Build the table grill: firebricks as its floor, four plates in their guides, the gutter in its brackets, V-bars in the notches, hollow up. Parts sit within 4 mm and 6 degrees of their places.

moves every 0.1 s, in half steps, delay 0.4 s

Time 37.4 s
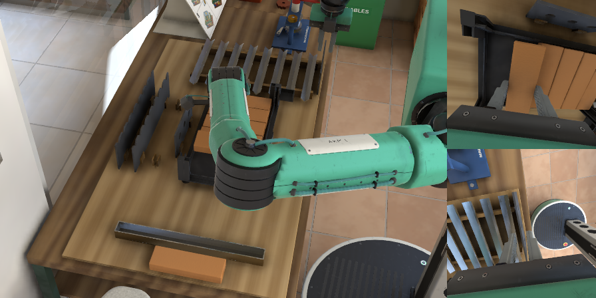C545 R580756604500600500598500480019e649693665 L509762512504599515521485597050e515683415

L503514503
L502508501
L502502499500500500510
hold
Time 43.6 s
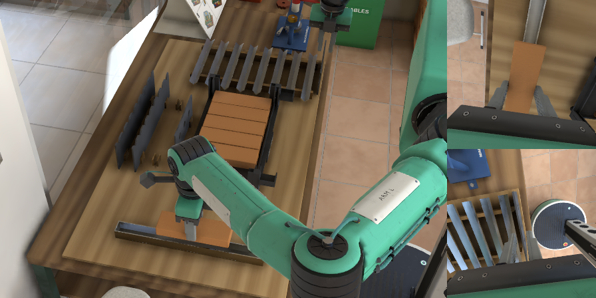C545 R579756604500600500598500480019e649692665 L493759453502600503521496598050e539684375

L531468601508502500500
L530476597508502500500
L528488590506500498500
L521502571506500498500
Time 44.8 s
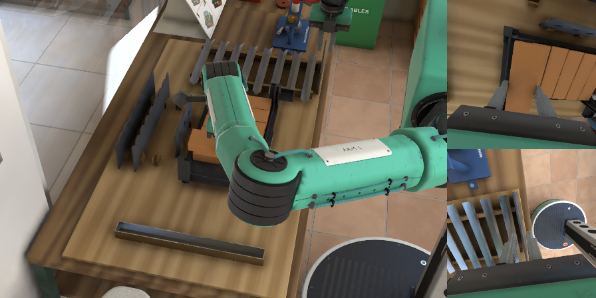C545 R579756604500600500598500480019e649692665 L506750500504599514522486597050e521677403

L501496496
hold
hold
hold
L499506498504498499500
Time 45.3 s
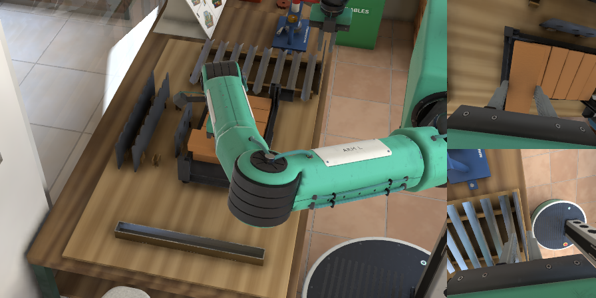C545 R579756604500600500598500480019e649693665 L506750500504599514522486597050e521677403

L499518498506498498500
L499534496
L501546498
L501550498e492518510
L502548499
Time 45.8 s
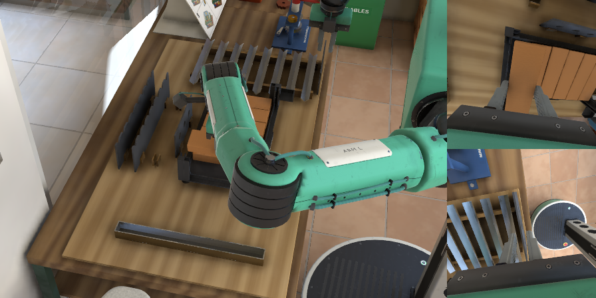C545 R579756604500600500598500480019e649693665 L506752500504599516521484597050e521679402

L502538499
L502532499
L502524499501500502500
L502518499
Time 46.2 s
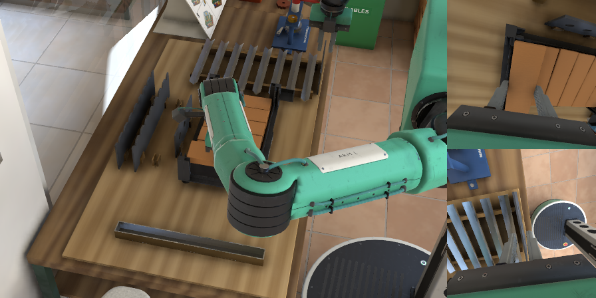C545 R579756604500600500598500480019e649693665 L506762500504599516521483596050e520683403

L502508499
L502502499500500500510
hold
hold
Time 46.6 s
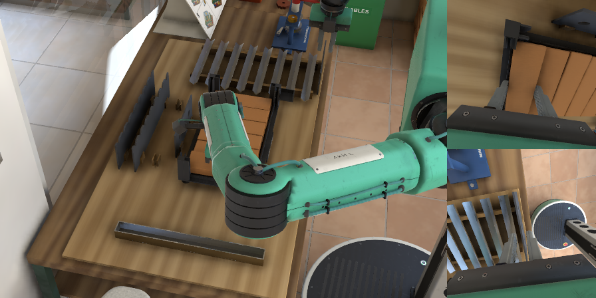C545 R579756604500600500598500480019e649693665 L506769500504599517521483596050e519686404

hold
hold
hold
L500476500500498500500
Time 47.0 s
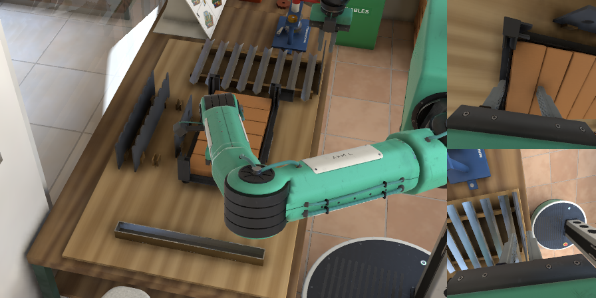C545 R579756604500600500598500480019e649693665 L506770500504599516521483596060e518687404

L495454503499494498460
L485452512497486497500
L473464524497478495500
L463476531496470493500e485482543
L459482534495466491500
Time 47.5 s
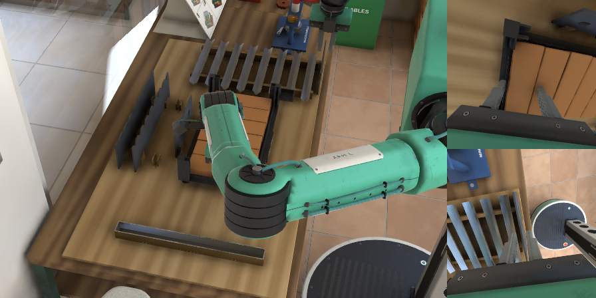C545 R579756604500600500598500480019e649693665 L505764501504599516517483597047e519685404

L459482534495464491500
L459484534498464492500
L457484534498466492500
L457484534497466490500
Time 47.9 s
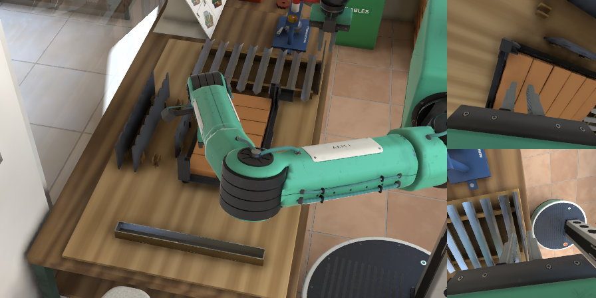C545 R579756604500600500598500480019e649693665 L497760507506599514497486599020e516681412

L458486536499464490500
L458488536500464492500
L459490534502466491500
L459490534502466491500
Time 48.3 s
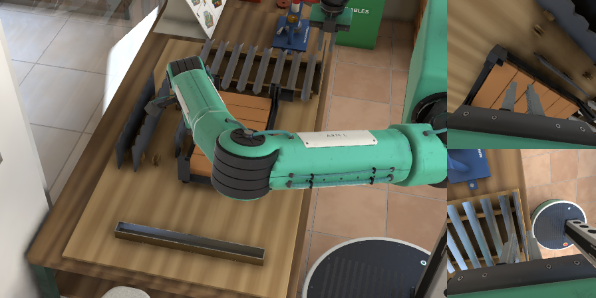C545 R579756604500600500598500480019e649693665 L487757516510599513467491594020e513681422

L457494534502464491500e493504550
L458496536502464493500
L458496536504466493500
L458496536504466493500
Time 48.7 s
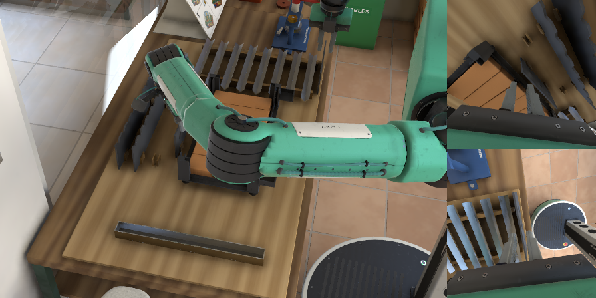C545 R579756604500600500598500480019e649693665 L479755523513598516446493584020e511682431

L456494535504464493500
L458496536504464493500
L458496536506464492500
L456496537507466494500
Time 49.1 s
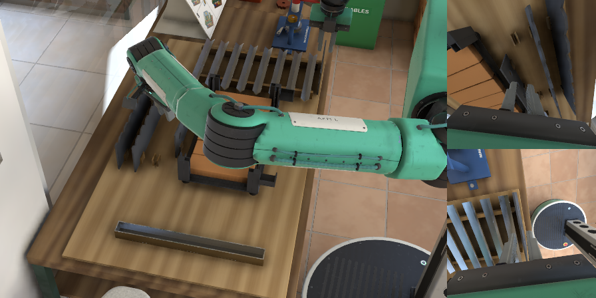C545 R579756604500600500598500480019e649693665 L468754533514596523423496563020e510684441

L456498535507466494500
L457498534507466494500
L464500528507470496500
L474502519506478498500
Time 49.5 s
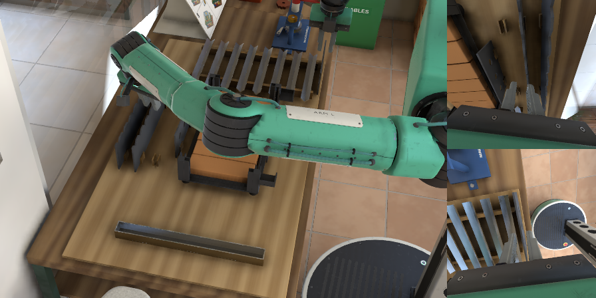C545 R579756604500600500598500480019e649693665 L459754540513595529410499544020e509688452

L488500509
hold
L501498498500498500500
hold
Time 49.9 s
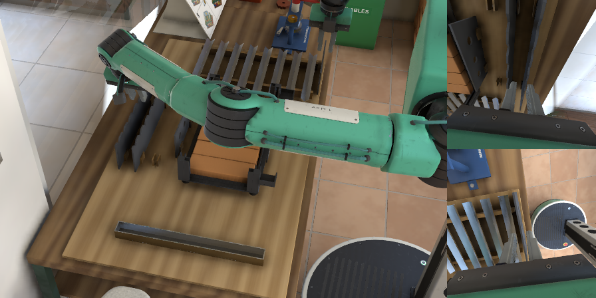C545 R579756605500600500598500480019e649693665 L451755547510593535403501523020e510691460

hold
hold
hold
L503496497
